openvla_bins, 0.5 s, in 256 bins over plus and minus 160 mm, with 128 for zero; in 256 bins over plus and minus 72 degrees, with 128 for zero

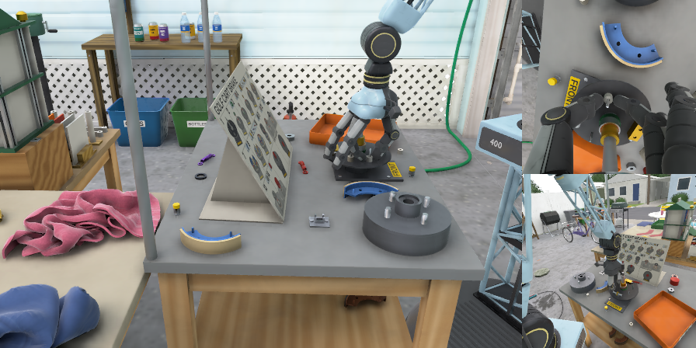R 276 -54 1187, 1 89 45, -96 13 -23, 17, tips 0 -22 174, 30 101 174, 0 18 177, -30 100 173. Base. Camera 555, -1 -90 -44

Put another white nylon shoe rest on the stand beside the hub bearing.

128 115 121 128 123 125 46 128 127 129 128 136 123 128 131 128 128 136 123 128 128 128
